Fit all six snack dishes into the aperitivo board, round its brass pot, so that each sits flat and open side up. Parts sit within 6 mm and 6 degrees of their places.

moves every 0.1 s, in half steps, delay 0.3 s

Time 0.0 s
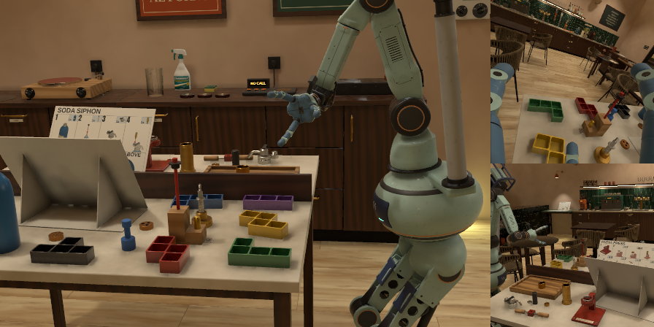C517 R533591661457507410412517543142t500418647i571541647m429541647e600511708

hold
R499494498505498487500
R498488496513494466500
R502482505526498446500
R504480524538510434500
R511480554550528440500
R519484581557544452500
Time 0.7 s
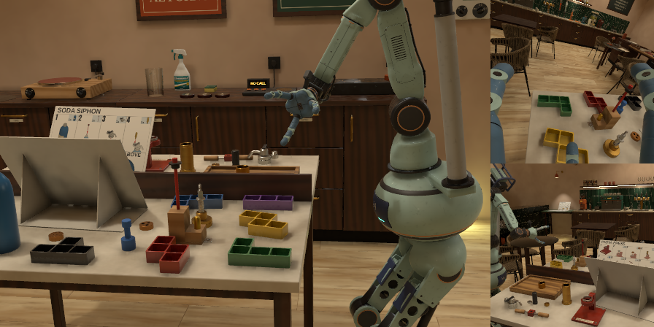C517 R533590660462520410414530543142t500418647i571541647m429541647e606509707

R524484601557554470500
R524478610554558489500
R523470608548554505500
R523462608546552514500
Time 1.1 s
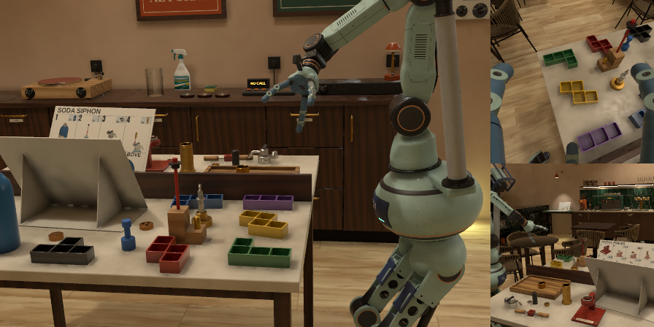C517 R536588675460566437444537574142t500418647i571541647m429541647e633507702

R522454598540546519500
R522448587533540525500
R520448572526532528500
R516452554521522526500
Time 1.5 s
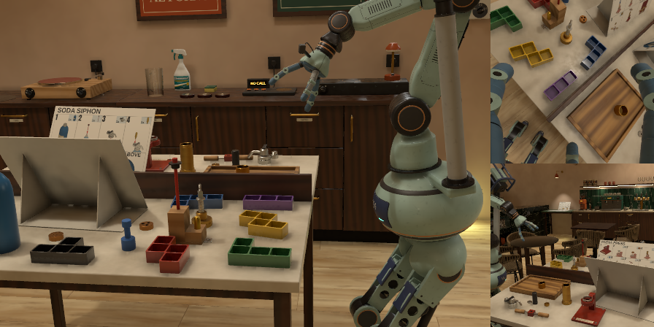C517 R540581700439578482478505597142t500418647i571541647m429541647e659512699

R510468533515514518500
R505490515
hold
hold
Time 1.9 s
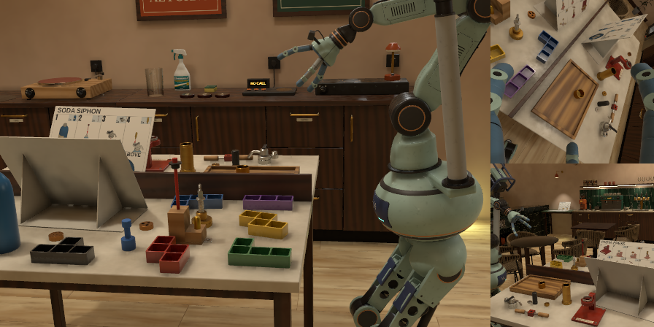C517 R543569715424564509499485599142t500418647i571541647m429541647e675520697

hold
hold
hold
R500502500
hold
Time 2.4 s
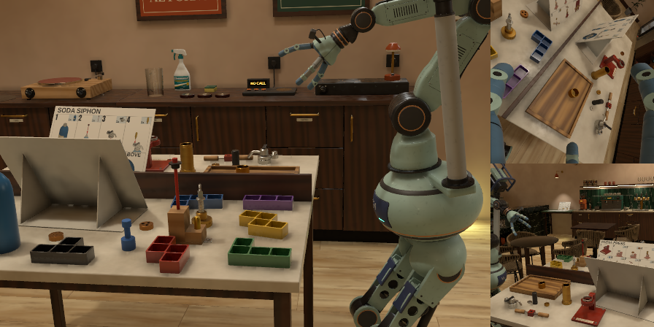C517 R543568716423563511501484599142t500418647i571541647m429541647e677521698

hold
Rt500501500i499499500m501499500
Ri496498501m504498501
Rt500519506i484491505m516491505
Rt500523507i484491505m516491505
Rt500523506i484491504m516491504
Rt500520503i484491503m516491503
Ri484491501m516491501
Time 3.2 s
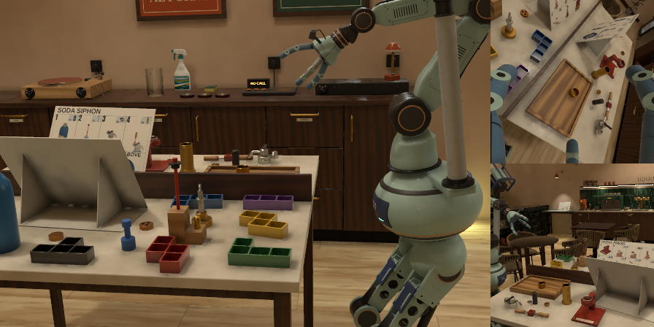C517 R543569716423563511501484599129t500427650i563536649m437536649e677521698

Rt500510500i484491501m516491501
Rt500507499i484491499m516491499
Rt500507498i484491498m516491498
Rt500509497i484491497m516491497
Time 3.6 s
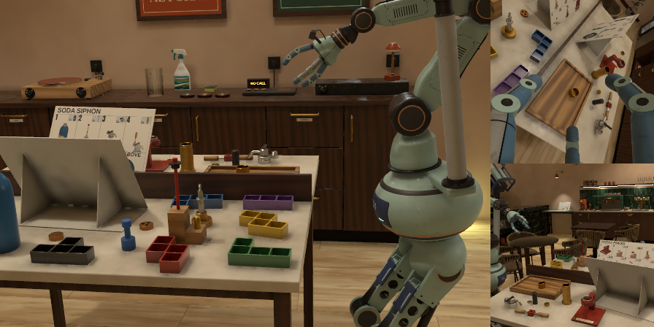C517 R543569716423563511501484599084t500451654i544525653m456525653e677521698

Rt500510497i486492497m514492497
Rt500510496i488493497m512493497
Rt500510496i489493498m511493498
Rt500508496i490494497m510494497
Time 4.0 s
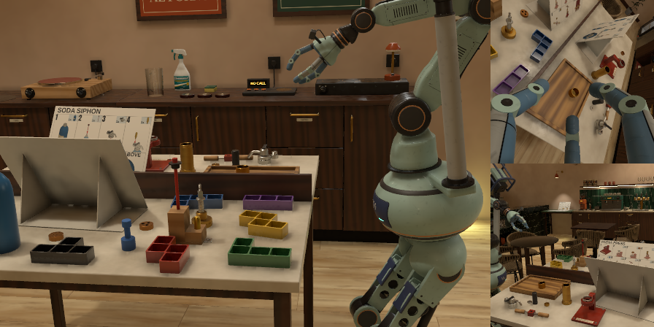C517 R543569716423563511501484599049t500461652i525515651m475515651e677521698

Ri490494497m510494497
R500498500i491495497m509495497
hold
hold
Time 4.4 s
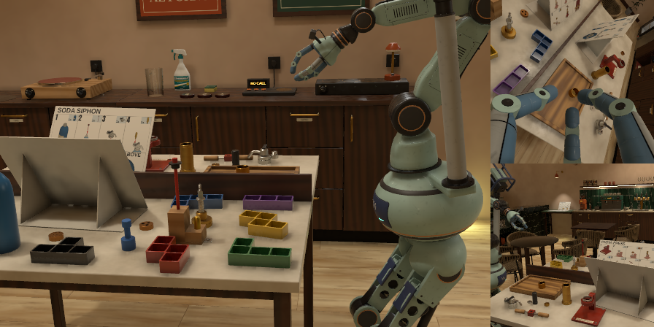C517 R543569716423563511501484599022t500473647i513507648m487507648e677521698

hold
R483518488509490491500
R465538476520476480500
R448554469527466472500
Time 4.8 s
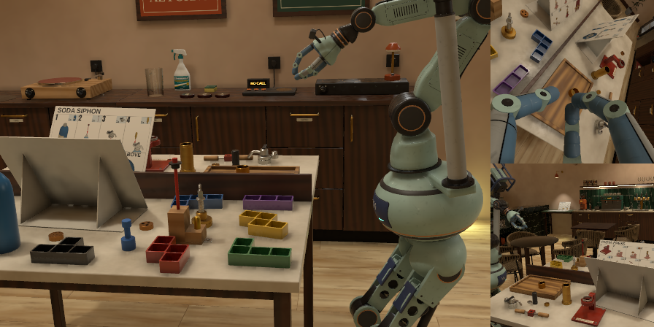C517 R543568716423563511501484599012t500474646i507504646m493504646e677521698

R439564462533458467500
R436572456535452466500
R437574458531450466500
R439582457530450464500
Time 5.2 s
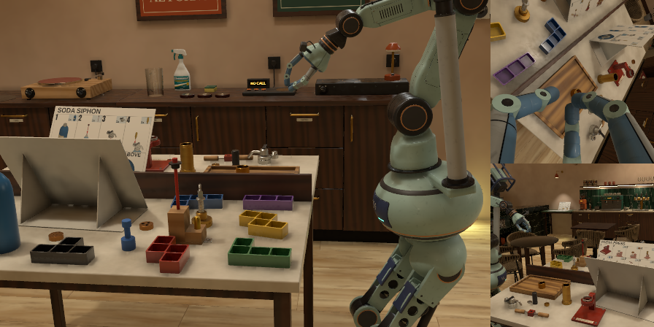C517 R535578710433574508478470593011t500474646i507504646m493504646e665514704

R440590459528450465500
R443598462526450466500
R449604466525454467500
R458608471520458471500
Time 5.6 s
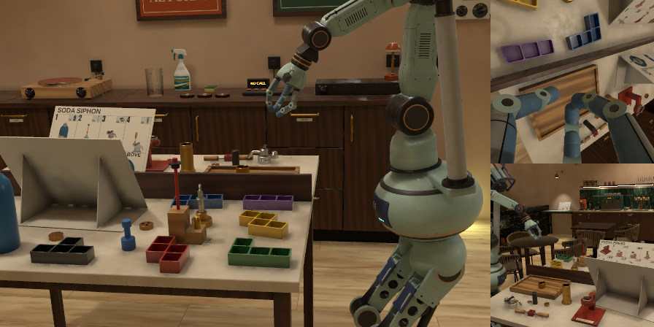C517 R522595701452588506438461568011t500474646i507503646m493504646e635507707

R465612476518462472500
R475616483515470476500
R483616488513476481500
R490608493511482486500
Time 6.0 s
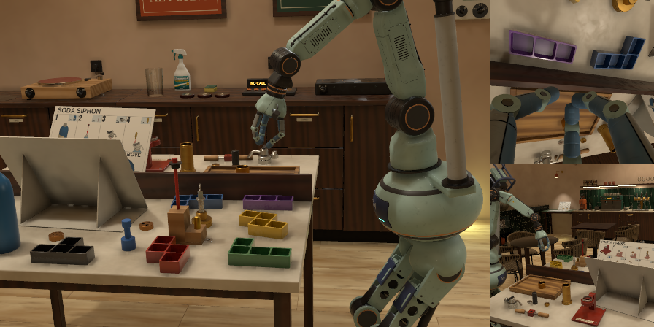C517 R512619694473596510411471535011t500474646i507503646m493504646e604510703

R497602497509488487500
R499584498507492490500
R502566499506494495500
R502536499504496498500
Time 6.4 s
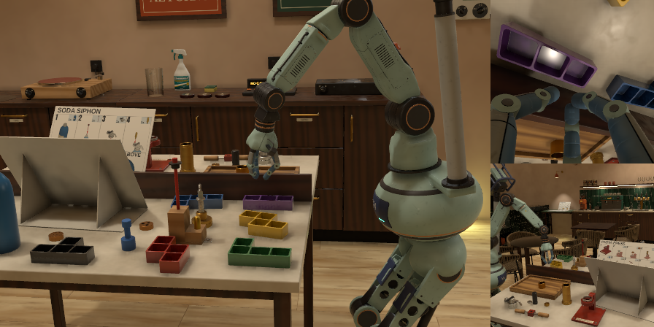C517 R509643692485598516403483517011t500474646i507503646m493504646e580520697

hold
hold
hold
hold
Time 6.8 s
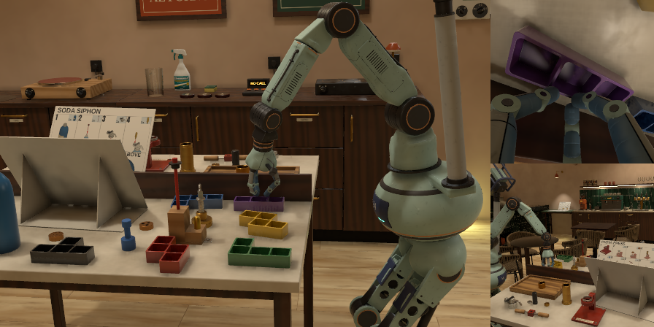C517 R509655692489598519402486512011t500474646i507503646m493504646e570527694

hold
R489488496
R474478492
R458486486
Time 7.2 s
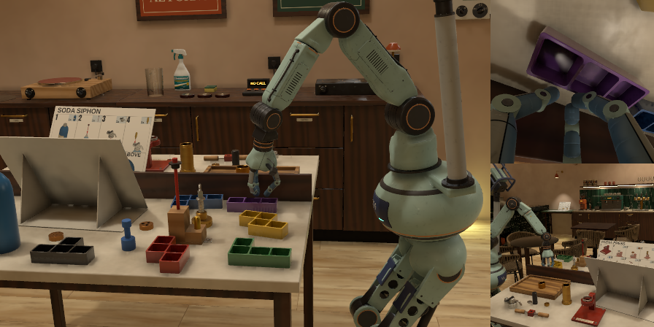C517 R509655692488598519402486512011t500474646i507503646m493504646e570527694

R448500482500498500500
R451504483500496500500
R461504487
R479502492
